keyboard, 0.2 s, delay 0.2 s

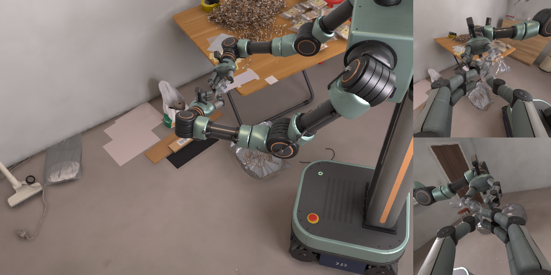R -63 1084 1190, -25 3 -97, -91 35 24, 0, tips 0 -9 145, 12 4 144, -12 4 144. L -79 1076 1141, 37 34 86, 93 -9 -37, 16, tips 0 16 146, 12 -17 147, -12 -18 147. Camera 1853, -7 75 66, 100 10 0

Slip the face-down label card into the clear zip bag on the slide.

L> a5 r4 s11
